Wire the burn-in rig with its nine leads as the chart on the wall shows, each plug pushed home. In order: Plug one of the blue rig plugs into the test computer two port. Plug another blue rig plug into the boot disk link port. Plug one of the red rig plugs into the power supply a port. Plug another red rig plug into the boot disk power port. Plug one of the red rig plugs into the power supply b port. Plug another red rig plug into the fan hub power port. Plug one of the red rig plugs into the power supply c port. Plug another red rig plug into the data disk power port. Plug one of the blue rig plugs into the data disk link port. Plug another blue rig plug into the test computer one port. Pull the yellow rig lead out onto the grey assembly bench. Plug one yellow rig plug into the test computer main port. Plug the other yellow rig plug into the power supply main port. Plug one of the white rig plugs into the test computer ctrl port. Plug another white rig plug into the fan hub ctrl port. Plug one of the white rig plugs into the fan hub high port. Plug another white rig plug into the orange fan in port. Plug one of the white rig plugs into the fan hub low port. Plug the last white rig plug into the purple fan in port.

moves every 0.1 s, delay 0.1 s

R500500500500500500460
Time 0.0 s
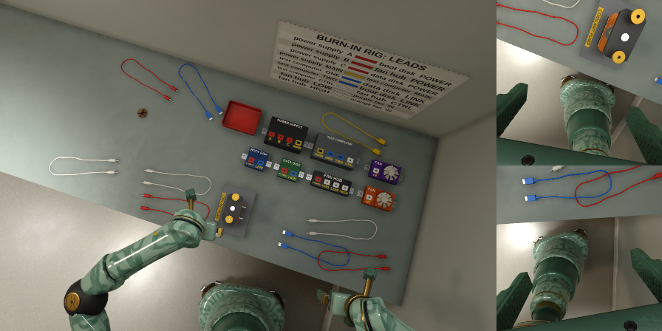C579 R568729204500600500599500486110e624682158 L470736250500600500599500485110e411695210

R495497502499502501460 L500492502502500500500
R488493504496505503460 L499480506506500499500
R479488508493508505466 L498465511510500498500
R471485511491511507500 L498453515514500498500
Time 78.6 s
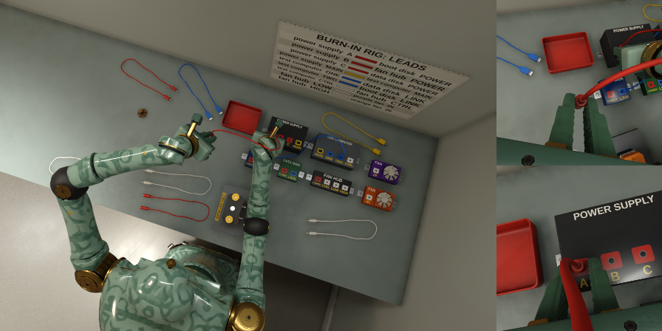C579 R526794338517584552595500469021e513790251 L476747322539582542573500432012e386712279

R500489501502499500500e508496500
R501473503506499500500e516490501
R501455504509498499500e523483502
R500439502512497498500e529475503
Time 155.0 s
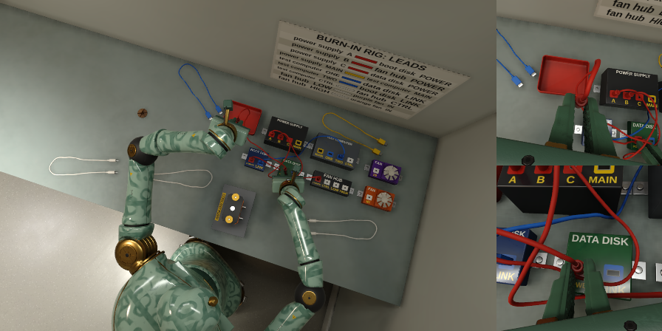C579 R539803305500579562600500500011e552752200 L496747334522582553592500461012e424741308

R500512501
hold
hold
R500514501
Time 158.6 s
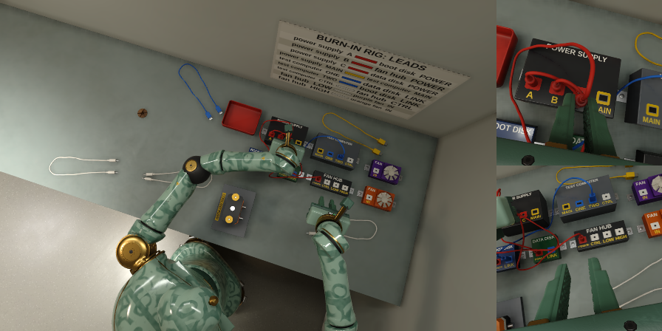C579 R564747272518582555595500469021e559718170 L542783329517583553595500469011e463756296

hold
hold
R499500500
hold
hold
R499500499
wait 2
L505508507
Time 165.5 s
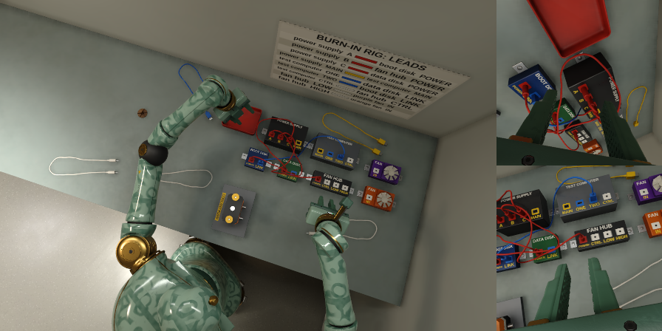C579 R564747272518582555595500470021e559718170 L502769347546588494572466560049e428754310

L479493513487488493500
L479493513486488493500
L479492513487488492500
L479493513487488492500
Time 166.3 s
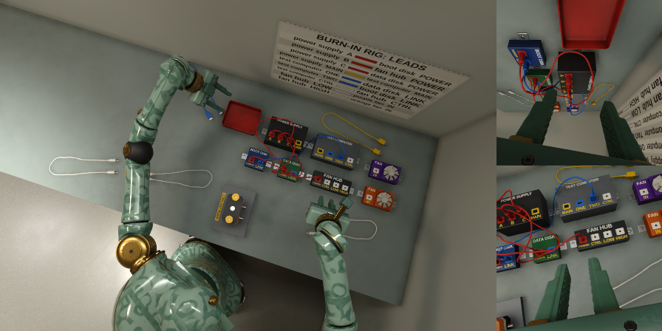C579 R564747272518582555595500470021e559718170 L484764358568571483540483590049e415755310

L479492514487488492500
L481493513488490493500
L484494510490492494500
L490496506494494496500
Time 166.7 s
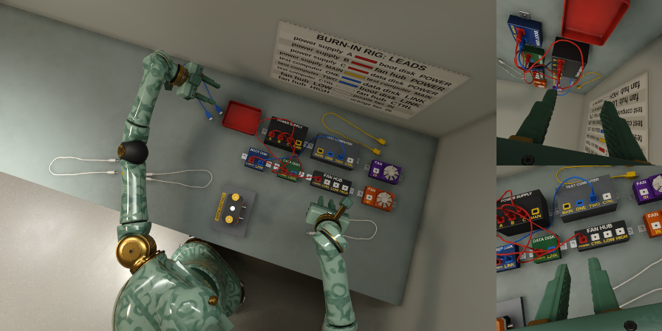C579 R564747272518582555595500470021e559718170 L476761364578560482524497597049e411755310

L495498503
L499499500
hold
hold
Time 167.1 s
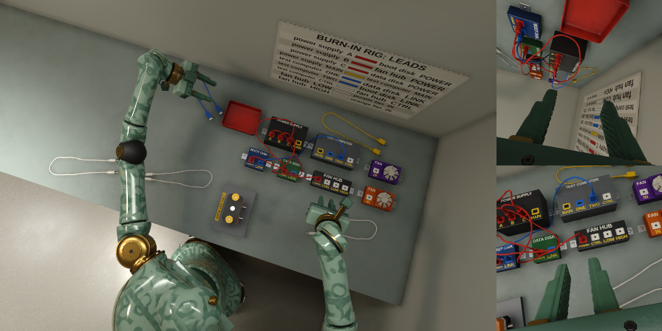C579 R564747272518582555595500470021e559718170 L474760365580557483521500598049e410755310

hold
hold
B498503498
B494508495
B489514492
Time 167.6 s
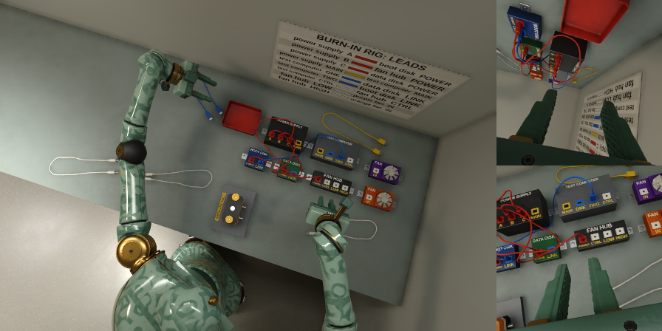C579 R564747272518582555595500469021e559718170 L475760365580557483521500598049e410755310

B484519489
B480524485
B476529482
B473533480
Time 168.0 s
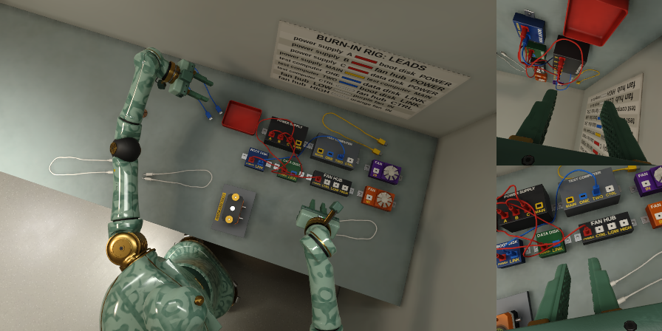C579 R556747269520582554594500466021e550718168 L471760365579557480524500597049e405755312

B470536478
B468539476
B467541475
B467542475
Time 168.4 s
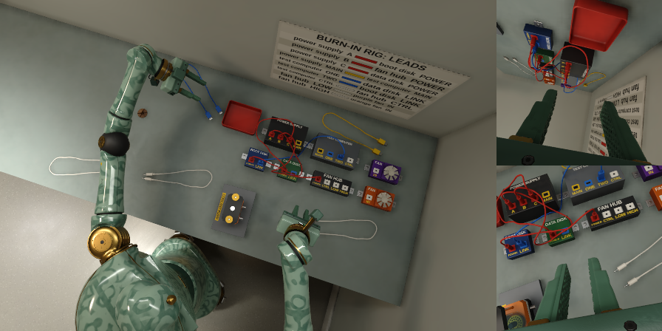C579 R543747264523582553592500460021e531718164 L464760366578557475531500595049e395755317

B467542475
B467541475
B468539476
B470537478
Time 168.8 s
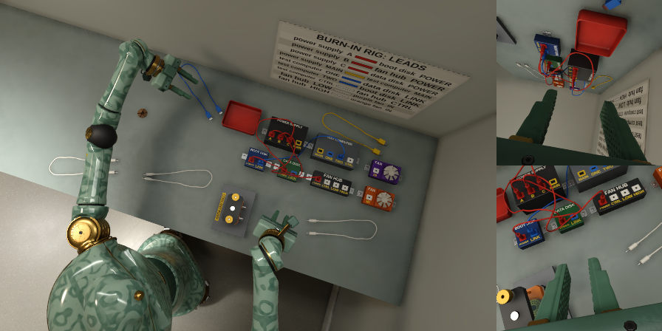C579 R528747260527582551588500453021e508718161 L456760368576557469538500593049e384755324

B473533480
B477529482
B480525485
B484520488
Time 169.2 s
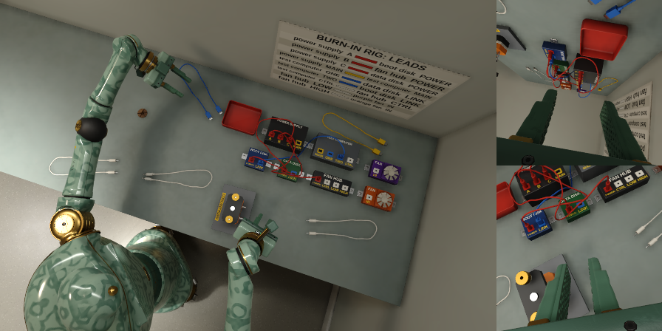C579 R516747258530582549586500448021e490718160 L451760369574557465543500590049e376755330

B488514492
B494508495
hold
hold
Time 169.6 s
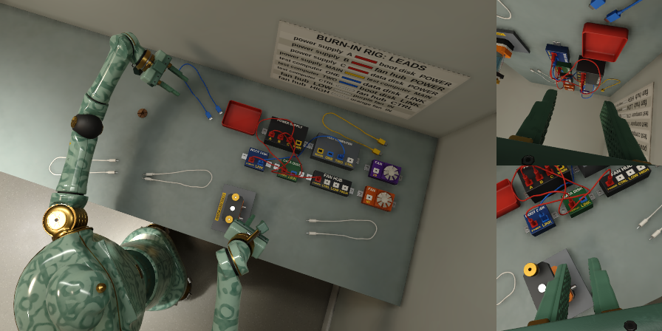C579 R511747257531582549584500446021e482718160 L448760370574557464545499589049e372755333

hold
hold
L500511499
L502525498
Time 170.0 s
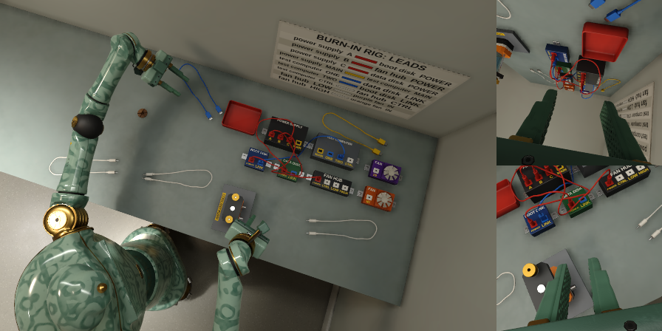C579 R511747257531582549584500447021e482718160 L449762369574557464545499589049e372756333

L503540498
L503548498
L502553497499501500500
L502552498
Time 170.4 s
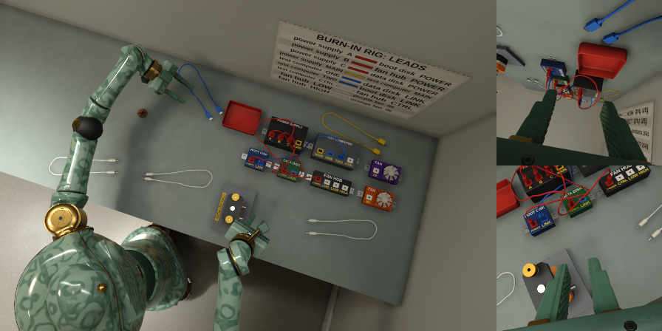C579 R511747257531582549584500447021e482718160 L450778369573557464545500589049e368763333

L501543498
L500532499
L499517499
L500506499
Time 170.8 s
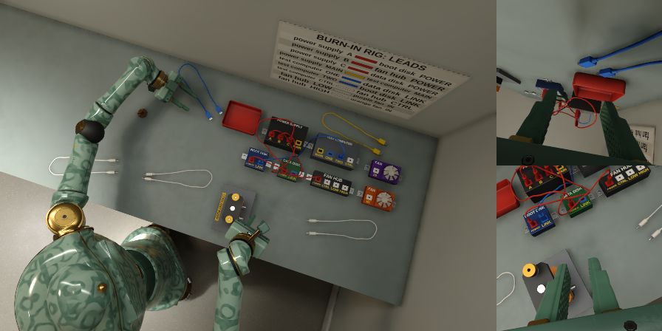C579 R511747257531582549584500447021e482718160 L451795369573557463545500589049e366771332

hold
hold
L508503497
L517509493500499500500
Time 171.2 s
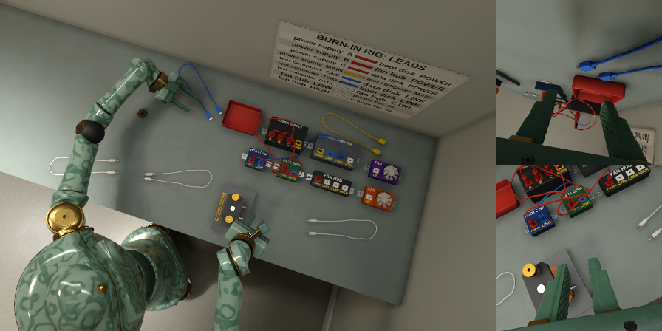C579 R511747257531582549584500446021e482718160 L451795368573557463545500589049e366772332

L525516489
L528521487500499500500
L524523489
L517522492501499500500
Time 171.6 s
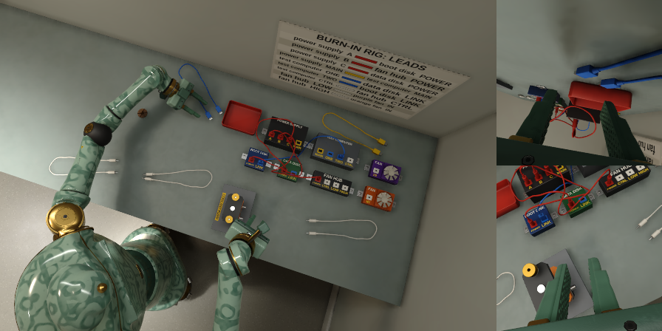C579 R511747257531582549584500446021e482718160 L462803364573557463544500590049e372775331

L510519495
L505515497
L502512499
L501508500
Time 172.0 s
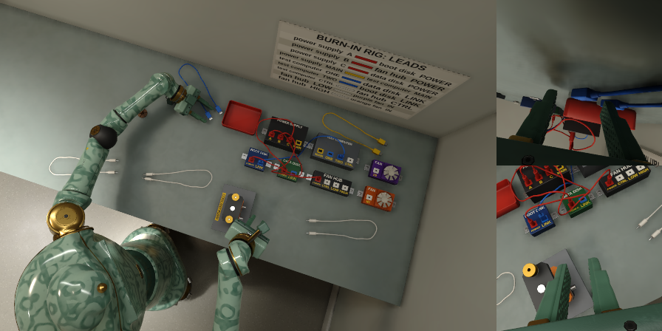C579 R511747257531582549584500446021e482718160 L466810362574558464544500590049e375779330

L500504500
hold
hold
L500501499
L500500499
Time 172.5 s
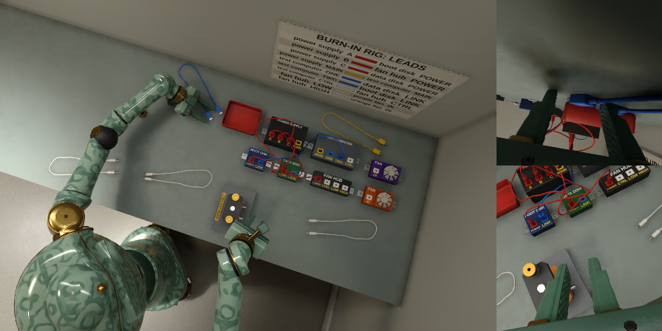C579 R511747257531582549584500447021e482718160 L466811362574557465544499590049e375780329

L500499500499500501460
L500499500499500500460
L500499499500500500462
hold
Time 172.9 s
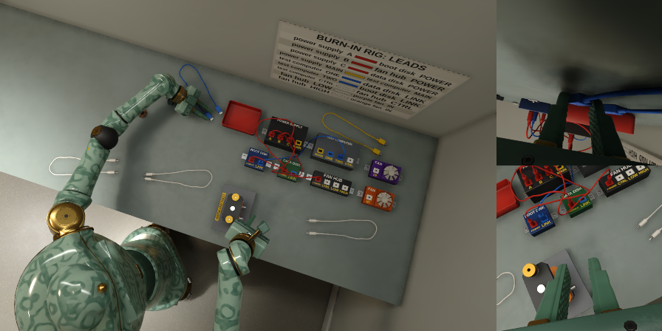C579 R511747257531582549584500446021e482718160 L466811363574557464544500590016e376780329

hold
hold
L498487500
L497472499501500499500
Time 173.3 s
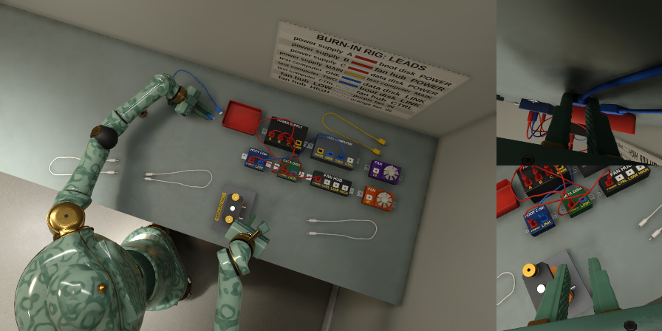C579 R511747257531582549584500446021e482718160 L466811362574557464544500590016e375780329

L496458499504498496500
L494453498508496492500e468487508
L493457499511495489500e462488506
L494465499512494487500
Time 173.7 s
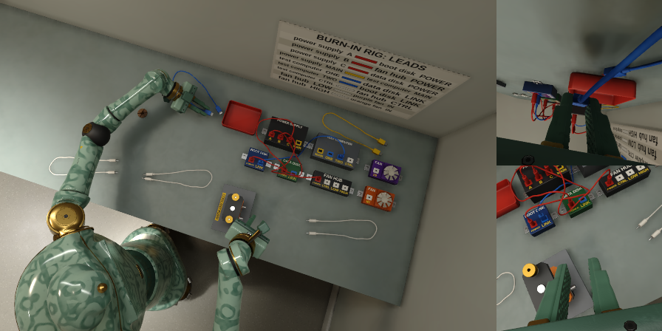C579 R511747257531582549584500447021e482718160 L465797362578556470541492591016e368775332

L495471499512493486500
L496473499512492485500
L496475499512492485500
L495477500512493486500
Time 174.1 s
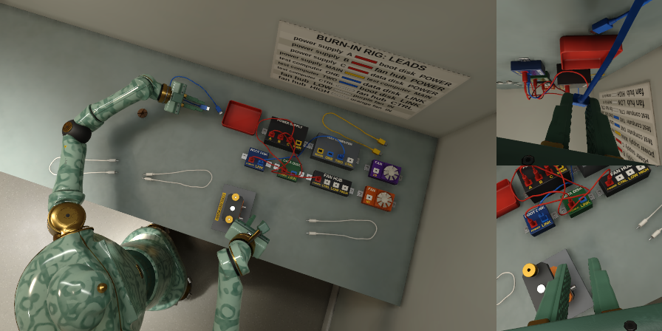C579 R511747257531582549585500447021e482718160 L463784362589543488528469591016e352773332

L495477500512493486500
L495477500511492485500
L495477499511492484500
L494476499510492484500
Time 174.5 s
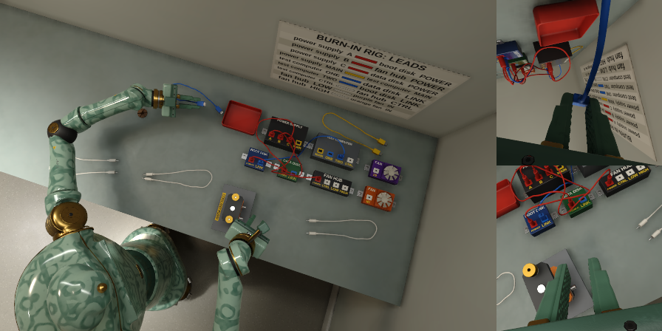C579 R511747257531582549584500447021e482718160 L461774362597525504510450586016e342769331

L494475499510491484500
L493474499510491484500
L492473498509491484500
L492472497508491484500e494498498
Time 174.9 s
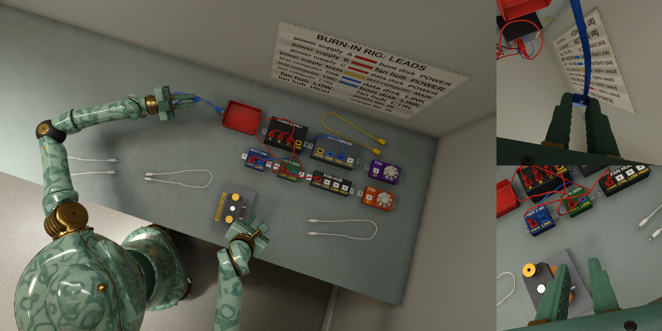C579 R511747257531582549584500446021e482718160 L458765361598502518487438577016e335766329

L491469496508491484500
L490468497508491483500
L489465496507490483500
L489465495506490483500
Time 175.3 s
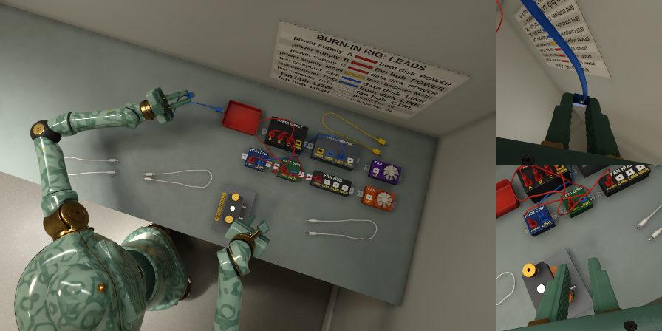C579 R511747257531582549584500446021e482718160 L454753360593477529463435566016e333764328

L488464494504489484500
L488464494502489486500
L488465494501490488500
L489467494500491490500
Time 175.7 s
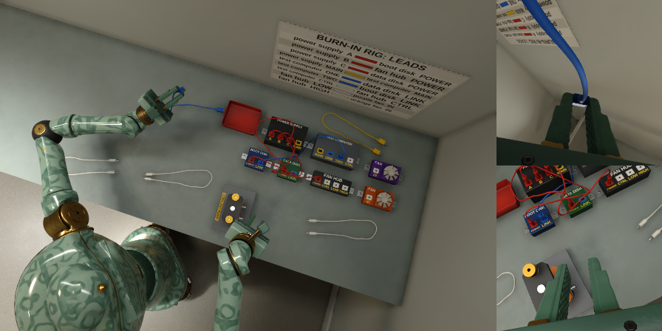C579 R511747257531582549584500446021e482718160 L450738358580456540440442555016e334765329

L490468495499490491500
L491469495498490492500
L492470494497490494500
L492470494496490495500
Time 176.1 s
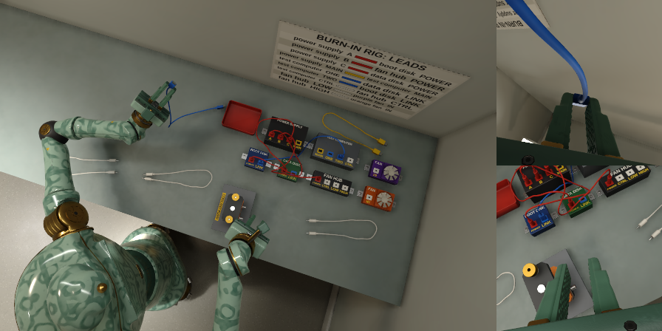C579 R511747257531582549584500446021e482718160 L446725356568447551426451547016e338770330

L492469494495490497500
L493470493494490498500
L494470493494491500500
L495471493495492501500
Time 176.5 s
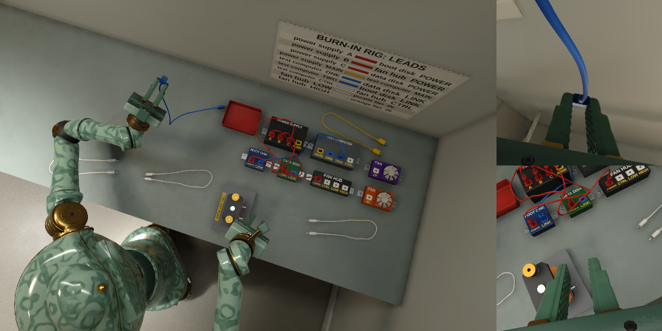C579 R511747257531582549584500446021e482718160 L443713354557448564418458539016e348773331

L496471493495493502500
L497471493495494503500
L498473493496495503500
L498476493497496502500
